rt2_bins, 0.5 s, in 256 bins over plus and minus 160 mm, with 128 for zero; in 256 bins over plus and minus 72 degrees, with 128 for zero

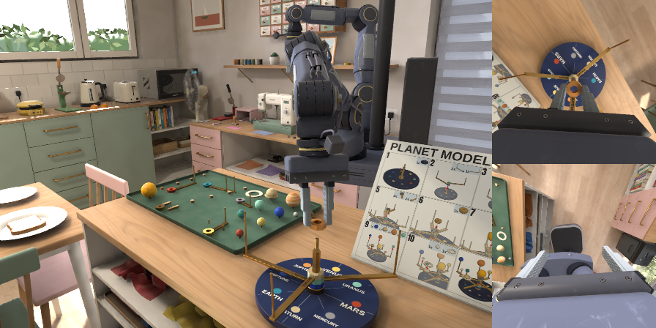R 353 -131 1247, 0 0 -100, 0 -100 0, 110. L -40 800 1014, -11 17 -98, 84 54 0, 29. Base. Camera -215 1416 1317, 45 -85 -29, -89 -46 -3

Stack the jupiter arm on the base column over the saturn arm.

0 128 128 128 128 128 128 0 128 129 100 128 128 128 254 128 128 128
